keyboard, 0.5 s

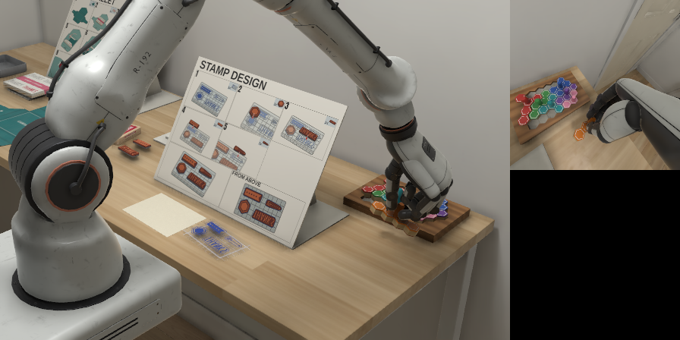R 299 708 1240, -24 92 29, 93 31 -19, 5, tips 21 53 177, 34 79 178, 9 79 178, -14 58 87, -30 57 79. Base. Camera 802, 1 46 89, 100 -2 0

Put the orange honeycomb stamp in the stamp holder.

> d5 r13 w12 k1 l1 x5 middle -1 -1 -1
